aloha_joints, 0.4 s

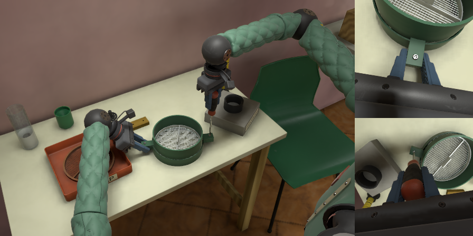R joints 97 43 -80 123 102 -100 -84, 604 -103 199, 0 -1 -100, 24 97 -1, 28. L joints 72 35 -71 87 119 -92 -82, 774 69 26, -50 -50 -71, -71 70 0, 26. Torso joints 512. Camera 190 665 940, 43 -59 -68, -81 -59 -1
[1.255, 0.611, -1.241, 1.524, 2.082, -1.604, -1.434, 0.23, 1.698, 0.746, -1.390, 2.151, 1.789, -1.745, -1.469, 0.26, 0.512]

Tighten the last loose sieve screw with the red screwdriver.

[1.255, 0.612, -1.241, 1.525, 2.082, -1.602, -1.430, 0.00, 1.665, 0.744, -1.365, 2.157, 1.766, -1.758, -2.053, 0.00, 0.513]
